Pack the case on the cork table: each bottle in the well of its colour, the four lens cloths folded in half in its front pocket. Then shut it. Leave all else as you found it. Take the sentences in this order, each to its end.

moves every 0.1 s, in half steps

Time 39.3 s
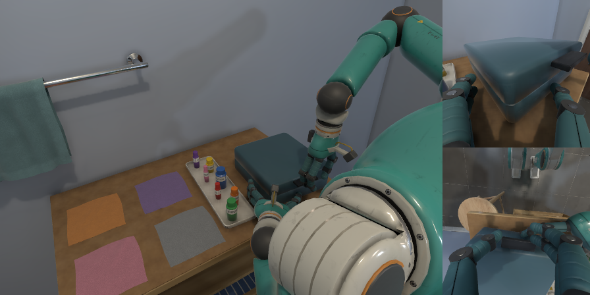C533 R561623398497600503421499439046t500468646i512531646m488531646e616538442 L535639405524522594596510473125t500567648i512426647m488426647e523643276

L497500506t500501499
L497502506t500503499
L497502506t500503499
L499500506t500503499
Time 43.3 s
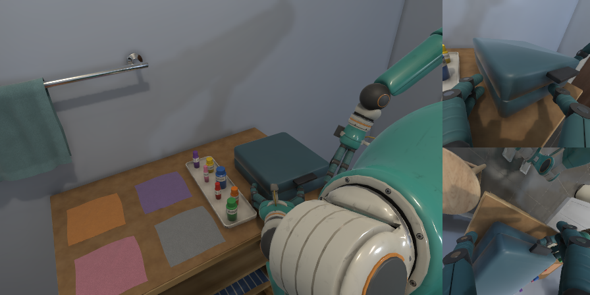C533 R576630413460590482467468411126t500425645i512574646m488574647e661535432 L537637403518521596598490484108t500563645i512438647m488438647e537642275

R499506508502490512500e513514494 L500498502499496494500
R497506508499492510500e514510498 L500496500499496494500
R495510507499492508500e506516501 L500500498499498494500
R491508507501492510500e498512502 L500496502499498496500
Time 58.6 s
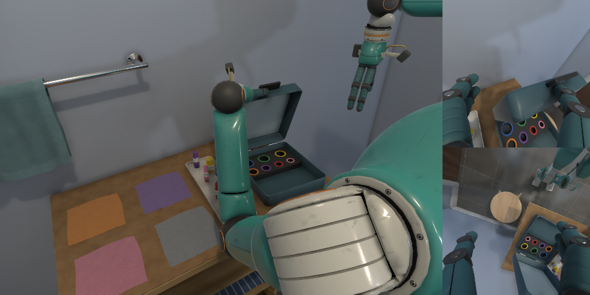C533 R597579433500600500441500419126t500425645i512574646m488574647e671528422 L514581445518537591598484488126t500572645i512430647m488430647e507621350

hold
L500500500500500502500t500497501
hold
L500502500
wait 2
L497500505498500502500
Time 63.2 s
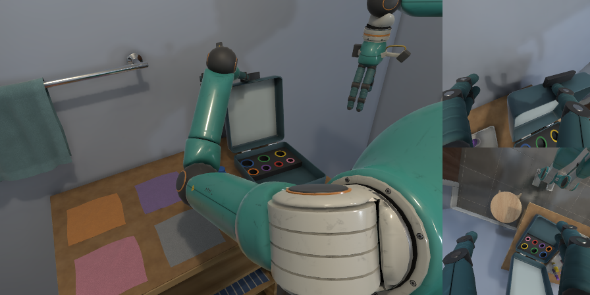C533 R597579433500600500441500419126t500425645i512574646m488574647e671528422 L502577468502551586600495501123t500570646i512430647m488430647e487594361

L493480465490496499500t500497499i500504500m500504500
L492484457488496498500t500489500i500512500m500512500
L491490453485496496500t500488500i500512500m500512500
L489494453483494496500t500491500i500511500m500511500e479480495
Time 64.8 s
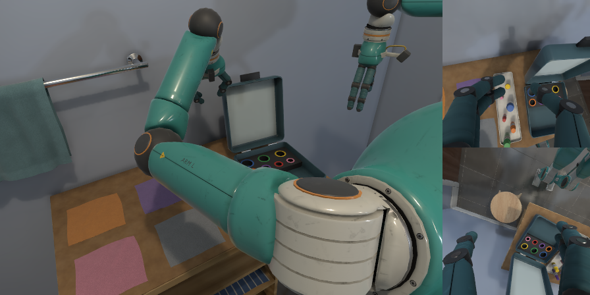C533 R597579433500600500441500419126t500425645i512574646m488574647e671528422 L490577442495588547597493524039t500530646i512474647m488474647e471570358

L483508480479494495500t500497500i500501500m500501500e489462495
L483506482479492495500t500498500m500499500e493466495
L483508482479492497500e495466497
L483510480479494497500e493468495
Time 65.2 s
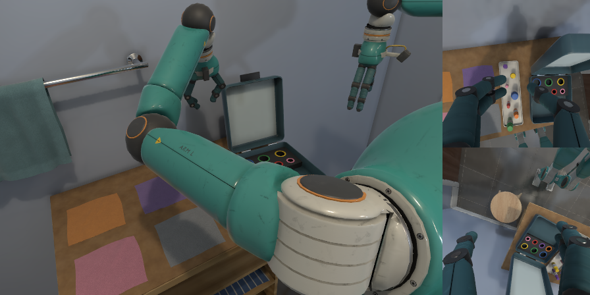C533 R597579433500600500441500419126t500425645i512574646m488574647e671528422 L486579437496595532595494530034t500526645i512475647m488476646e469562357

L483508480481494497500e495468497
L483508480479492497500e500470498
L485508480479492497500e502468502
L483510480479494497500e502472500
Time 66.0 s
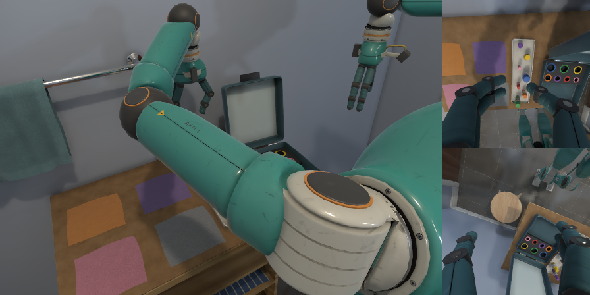C533 R597579433500600500441500419126t500425645i512574646m488574647e671528422 L479583428499600503591499541034t500526645i512475647m488475646e470550357

L493506491492496499500e502490502
L495502497496498499500
hold
hold
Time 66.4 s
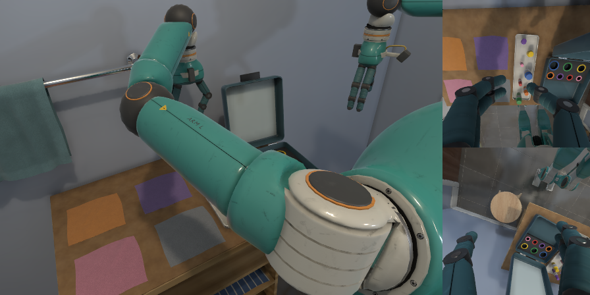C533 R597579433500600500441500419126t500425645i512574646m488574647e671528422 L478583427500600499591500542034t500526645i512475647m488475646e470549357

R500502500 L502502500
R500510500e499518506 L500512500e496508501
R498524500498500498500e496540513 L498528500498500500500e492522503
R500538502e496560517 L498542502e489538506
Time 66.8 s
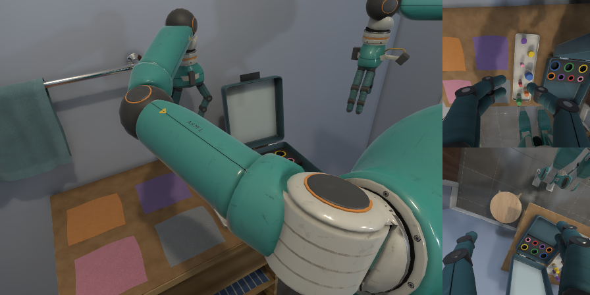C533 R597582433500600499441500419126t500425645i512574646m488574647e671532423 L478587427500600499591500542034t500526645i512475647m488475646e470551357

R500544502e498570516 L500548500e486548504
R500550500e500564512 L500548500e486548500
R500550498e499558510 L500550500e486548502
R500540500e499552508 L500540500e490542501
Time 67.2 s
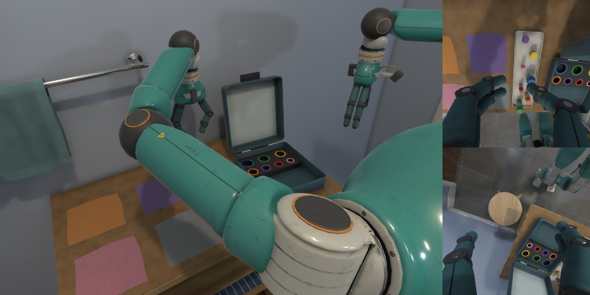C533 R597593433501600499441500419126t500425645i512574646m488574647e670546426 L478598427500600498591501542034t500526645i512475647m488475646e466562358

R500532500e499544506 L500528500e492536501
R500532500e499542504 L500530500e492536503
R500538500e499548506 L500538500e492540501
R500540500e499548506 L500540500e492542501
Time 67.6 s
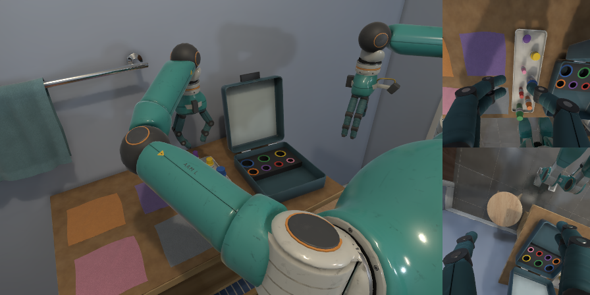C533 R597601433500600499441500419126t500425645i512574646m488574647e670556428 L478606427500600498591501542034t500526645i512475647m488475646e465571359

R500536500e501544504 L500536500e492538501
R500538500e501546504 L500536500e492540501
R500540500e501550504 L500538500e492544501
R500540500e499550506 L502538500e492544501
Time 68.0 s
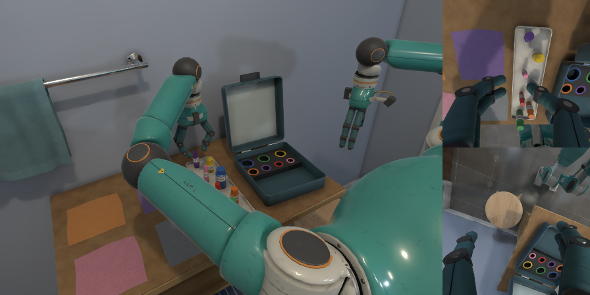C533 R597610433500600499441500419126t500425645i512574646m488574647e670566429 L478614427500600499591501542034t500526645i512475647m488475646e463580359

R500532500502500500500e499550506 L500530500e492538501
R500518498502500502500e499536504 L500516498502500500500e496524501
L500502498
hold
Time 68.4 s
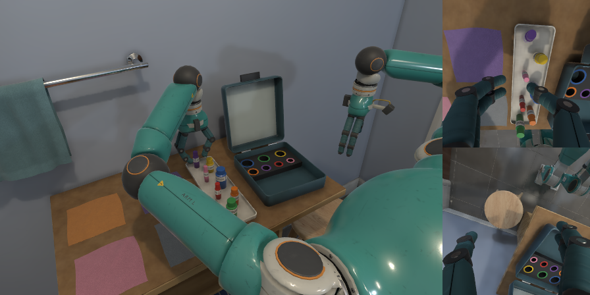C533 R597614433500600500441500419126t500425645i512574646m488574647e670574430 L478618427500600500591500542034t500526645i512475647m488475646e462585359

hold
hold
hold
L499504508
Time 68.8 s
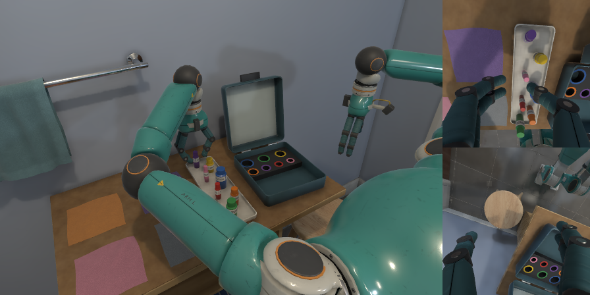C533 R597614433500600500441500419126t500425645i512574646m488574647e670574430 L478618427500600500591500542034t500526645i512475647m488475646e462585359

L499506518e512488513
L498508531e518480516
L495508537e526478525
Re498502500 L494510541e534482528
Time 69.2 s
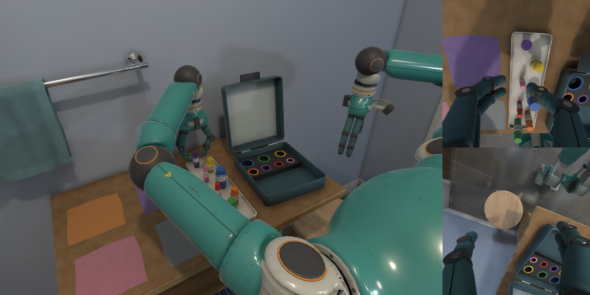C533 R597614433500600500441500419126t500425645i512574646m488574647e670573430 L478620433500600499591500542034t500526645i512475647m488475646e466582363

L494508545
L494510545500498502500
L494506545
L494508541
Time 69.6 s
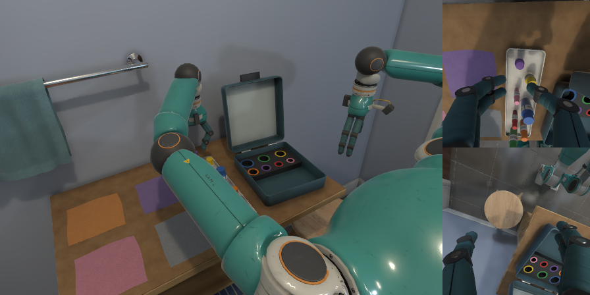C533 R597614433500600500441500419126t500425645i512574646m488574647e670574430 L476621443500600499590500543034t500526645i512475647m488475646e476580371

L495508535
R500500500 L496506527
L499504518
L499502510
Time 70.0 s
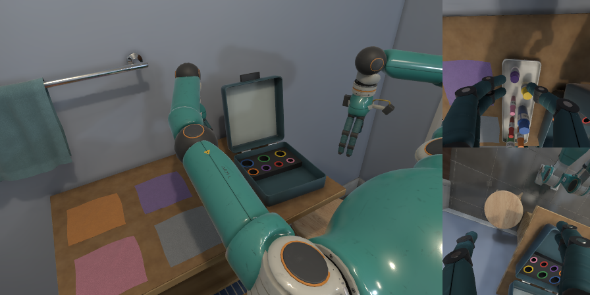C533 R597614433500600500441500419126t500425645i512574646m488574647e670574430 L476623449500600499590500543034t500526645i512475647m488475646e487580377

hold
hold
hold
L498506500i500501500
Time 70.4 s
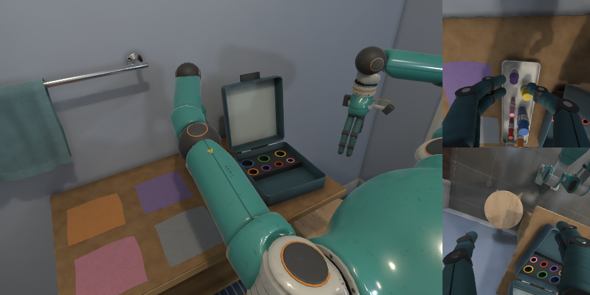C533 R597614433500600500441500419126t500425645i512574646m488574647e670574430 L476623449500600500590500543034t500526645i512475647m488475646e488580378

L498510500t500492498i500507498m500506499
L498514498t500497500i500504500m500503500
L498516498t500493499i500506499m500506499
L498520498t500484494i500513496m500513496
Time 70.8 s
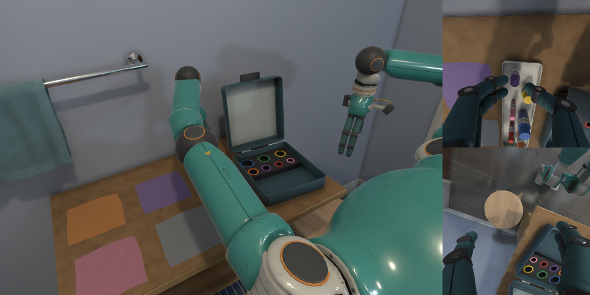C533 R597614433500600500441500419126t500425645i512574646m488574647e670574430 L475625449500600500590500543025t500521645i512480646m488479646e486581377

L500522500t500498500i500502500m500502500
L500520500502500500500t500506502i500496501m500496501
L500516500
L500512500i500495501m500496501
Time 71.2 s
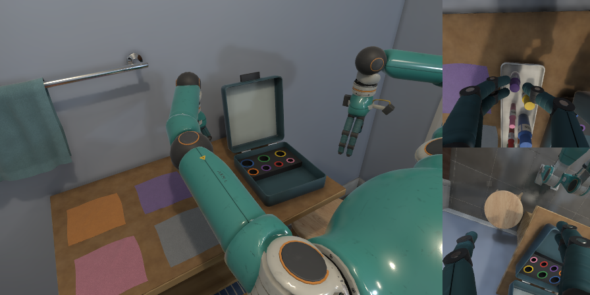C533 R597614433500600500441500419126t500425645i512574646m488574647e670574430 L475630449500600500590500543022t500520645i512481646m488481646e483584376

L500508500
L500504500
L500502500
hold
hold
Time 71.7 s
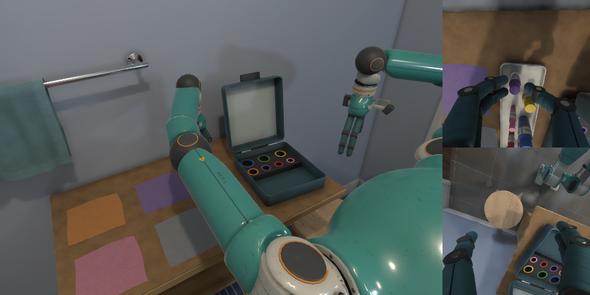C533 R597614433500600500441500419126t500425645i512574646m488574647e670574430 L475631449500600500590500543026t500522645i512479646m488479646e483584376

L502500500t500497500i500503500m500503500
L502500498t500496500i500504500m500504500
Lt500496500i500504500
Lt500496500i500504500m500504500
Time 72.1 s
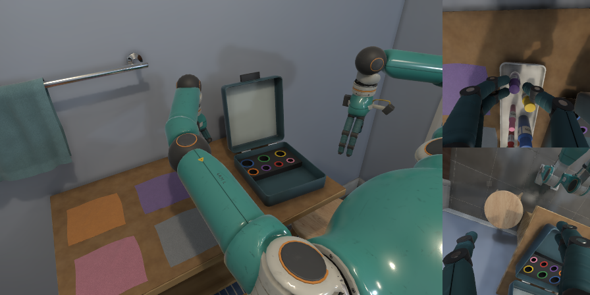C533 R597614433500600500441500419126t500425645i512574646m488574647e670574430 L475631449500600500590500543019t500518645i512482646m488483646e482584375

Lt500496500i500504500m500504500
Lt500496500i500504500m500504500
Lt500496500i500504500m500504500
Lt500496500i500504500m500504500
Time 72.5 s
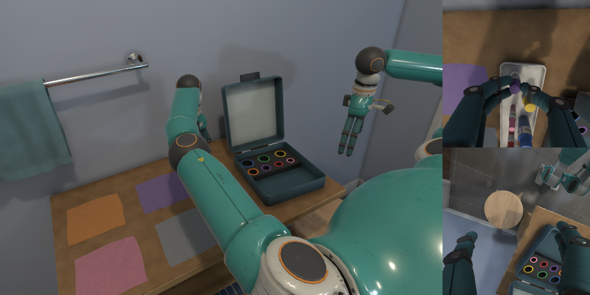C533 R597614433500600500441500419126t500425645i512574646m488574647e670574430 L475631449500600500590500543011t500514645i512486646m488487646e482584375

Lt500501500i500499500m500504500
Li500499500m500501500
Lt500495498i500504499m500502499
Lt500490497i500508498m500504498
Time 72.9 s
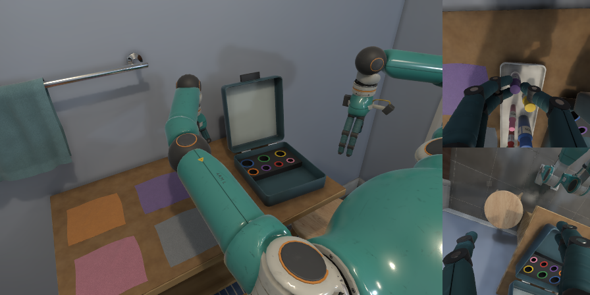C533 R597614433500600500441500419126t500425645i512574646m488574647e670574430 L475631449500600500590500543010t500514645i512486647m488489646e482584375

Lt500493498i500505498
Lt500494498i500506498m500505498
L500498500t500493497i500507497m500506497
L500490500
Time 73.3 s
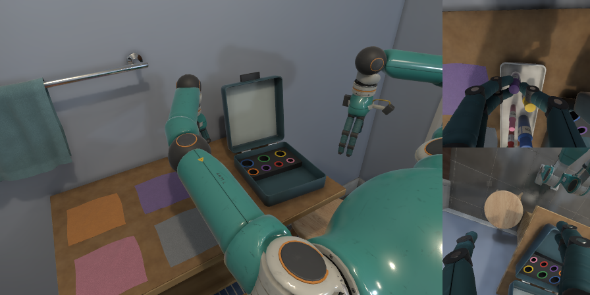C533 R597614433500600500441500419126t500425645i512574646m488574647e670574430 L475631449500600500590500543007t500512645i512487647m488489646e482584375

L500478498t500492497i500508497m500506498
L501464494
L500456488
L501452482
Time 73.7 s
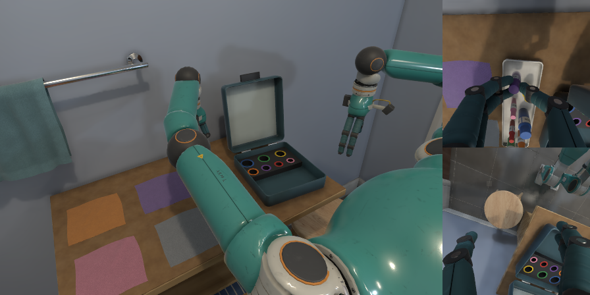C533 R597614433500600500441500419126t500425645i512574646m488574647e670574430 L475624447500600500590500543007t500512645i512487646m488489646e482581374

L503454475
L504458469
L509462466
L519468465
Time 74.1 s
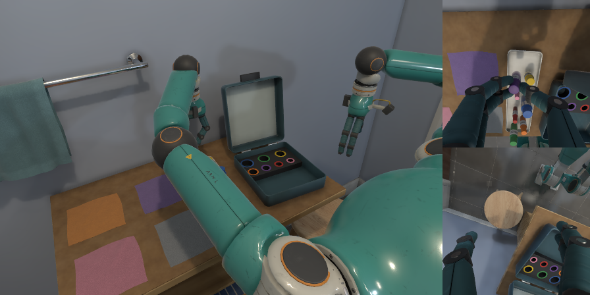C533 R597614433500600500441500419126t500425645i512574646m488574647e670574430 L476614441499600501590500543007t500512645i512487646m488489646e475577369

L528476466e472484472
L534482465e476478475
L538486465e478478471
L539488464e482474474
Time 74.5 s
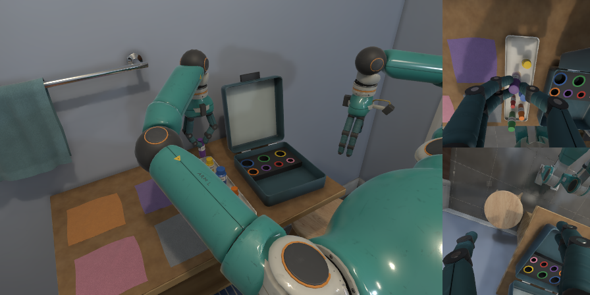C533 R597614433500600500441500419126t500425645i512574646m488574647e670574430 L483610433499600501590500543007t500512645i512487646m488489646e469573363

L542486466
L543490474
L546494486
L550500497
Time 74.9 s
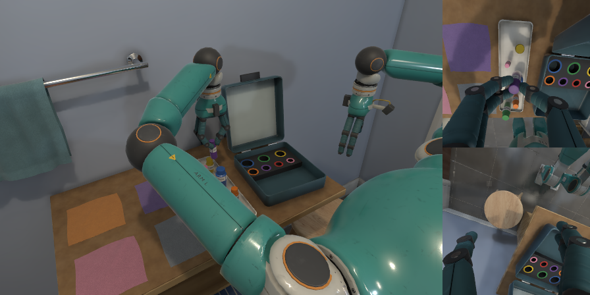C533 R597614433500600500441500419126t500425645i512574646m488574647e670574430 L493608427499600500590500543007t500512645i512487646m488489646e467569360

L553502505498502498500
L554504509
L554506511500502498500
L554506513
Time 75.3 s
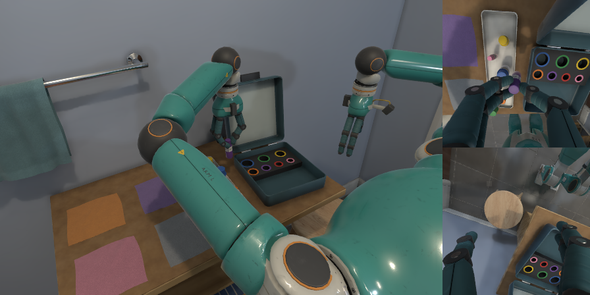C533 R597614433500600500441500419126t500425645i512574646m488574647e670574430 L505609429500600500591500542007t500512645i512487646m488489646e472569365

L554504513500502500500
L554504511500504500500
L554504511
L554504511
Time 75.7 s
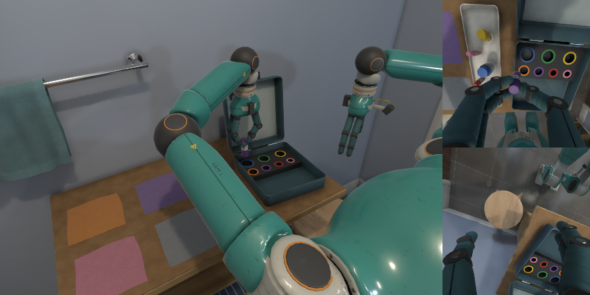C533 R597614433500600500441500419126t500425645i512574646m488574647e670574430 L517610431500600499592500540007t500512645i512487646m488489646e479569370

L554506511500502500500
L550510513
L547518516
L539526517502502500500
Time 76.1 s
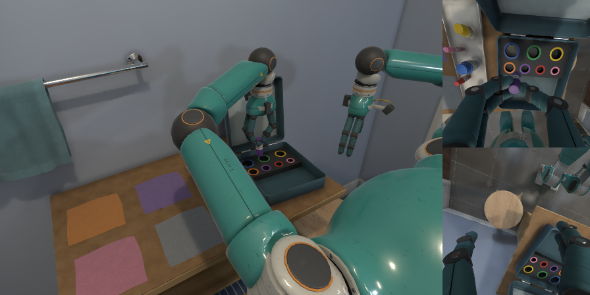C533 R597614433500600500441500419126t500425645i512574646m488574647e670574430 L528612434500600499592500539007t500512645i512487646m488489646e487570375

L530534516
L522538511
L515536508
L507530505
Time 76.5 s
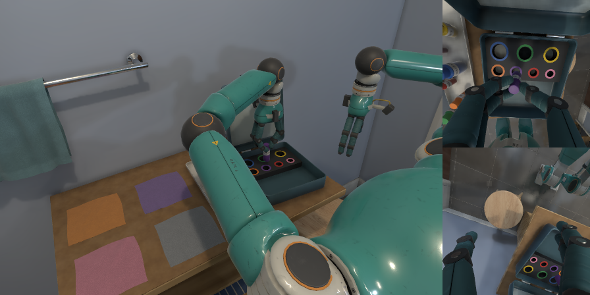C533 R597614433500600500441500419126t500425645i512574646m488574647e670574430 L533620437500600500592500539007t500512645i512487646m488489646e490574377

L502522502
L500512500
hold
hold
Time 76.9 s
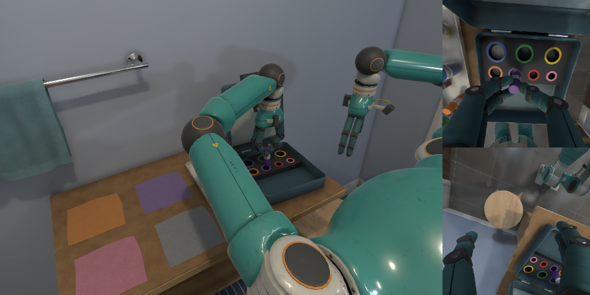C533 R597614433500600500441500419126t500425645i512574646m488574647e670574430 L533623437500600500592500539007t500512645i512487646m488489646e490576378

L500500500498500500500
L500502500496500503500
L500502500493500505500
L500502500491500505500
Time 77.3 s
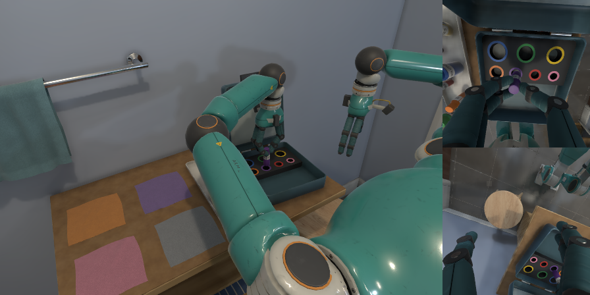C533 R597614433500600500441500419126t500425645i512574646m488574647e670574430 L533623437498600496592504539007t500512645i512487646m488489646e492576379

L500504500493500505500
L500506500497500505500
L500506500
L500508500
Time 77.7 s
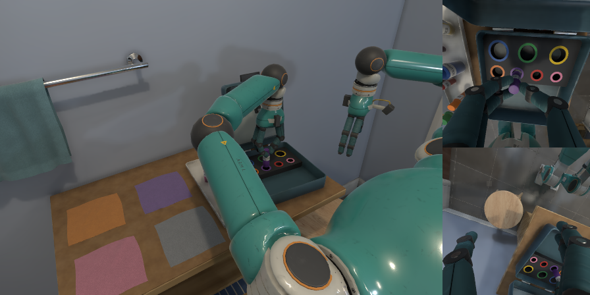C533 R597614433500600500441500419126t500425645i512574646m488574647e670574430 L533624437495600494592507539007t500512645i512487646m488489646e495576380

L500510500
L500510500
L500508500
L500506500
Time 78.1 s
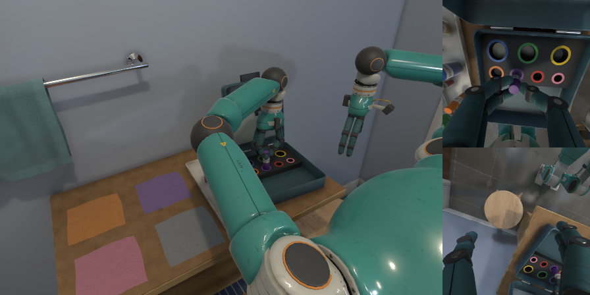C533 R597614433500600500441500419126t500425645i512574646m488574647e670574430 L533626437495600494592507539007t500512645i512487646m488489646e494577380

L500508500
L500510500
L500510500
L500510500
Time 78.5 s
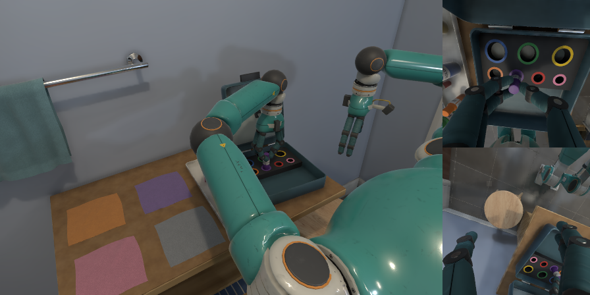C533 R597614433500600500441500419126t500425645i512574646m488574647e670574430 L533628437495600494592507539007t500512645i512487646m488489646e494578380

L500510500
L500508500
L500508500
L500508500
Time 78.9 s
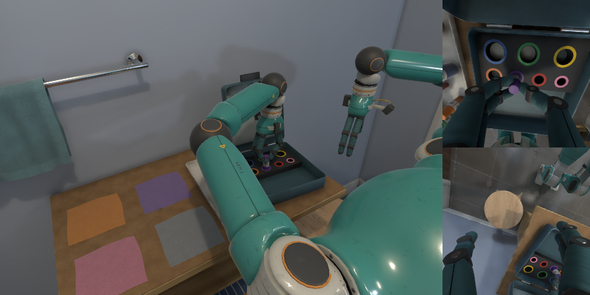C533 R597614433500600500441500419126t500425645i512574646m488574647e670574430 L533630437495600494592507539007t500512645i512487646m488489646e494579380

L502506500
L502504500
L500504500
L500504500
L500500500t500492497i500510496m500506498
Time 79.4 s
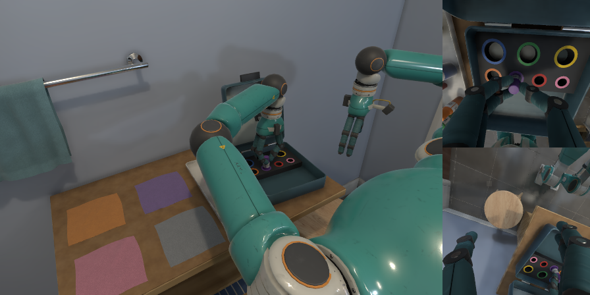C533 R597614433500600500441500419126t500425645i512574646m488574647e670574430 L533631437495600494592507539006t500512645i512487646m488490646e494580380

Lt500491497
hold
Lt500491496m500507497
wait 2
Lt500493497i500509496m500506498
Lt500497499i500504499m500502499
Lt500501500i500499500m500499500
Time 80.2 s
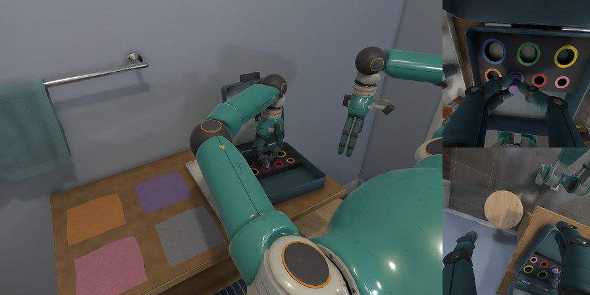C533 R597614433500600500441500419126t500425645i512574646m488574647e670574430 L533631437495600494592507539007t500512645i512487646m488490646e494579380

Lt500502500i500498500m500498500
Lt500503500i500497500m500497500
Lt500504500i500496500m500496500
Lt500506500i500493500m500492500
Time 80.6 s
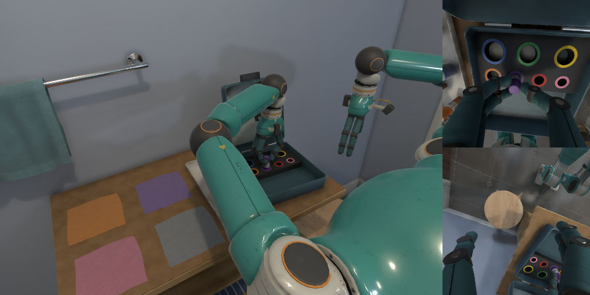C533 R597614433500600500441500419126t500425645i512574646m488574647e670574430 L533631437495600494592507539013t500515645i512484647m488487646e494579380

Lt500505500i500496500
Lt500504500
hold
hold
hold
